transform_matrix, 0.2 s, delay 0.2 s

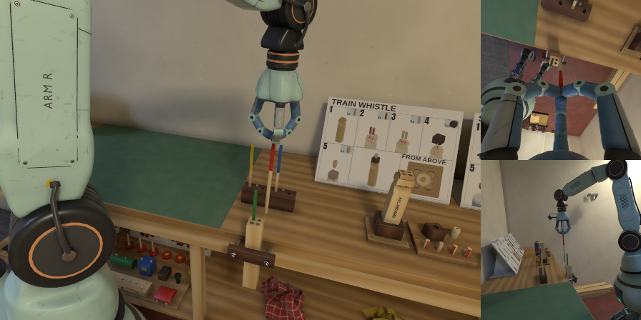R 342 -134 283, 1 0 -100, 2 -100 0, 3, tips 0 -10 131, 9 5 132, -8 4 132. Camera -173 -370 525, 75 47 -46, 54 -84 4
matrix: 1.000 0.022 0.010 0.342 0.022 -1.000 0.002 -0.134 0.010 -0.002 -1.000 0.283; gripper: 0.003; thumb: 0.000 -0.010 0.131; index: 0.009 0.005 0.132; middle: -0.008 0.004 0.132

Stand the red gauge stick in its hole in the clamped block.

matrix: 1.000 0.015 0.004 0.313 0.015 -1.000 0.004 -0.127 0.004 -0.004 -1.000 0.278; gripper: 0.010; thumb: 0.000 0.007 0.118; index: -0.014 -0.008 0.109; middle: 0.014 -0.009 0.108
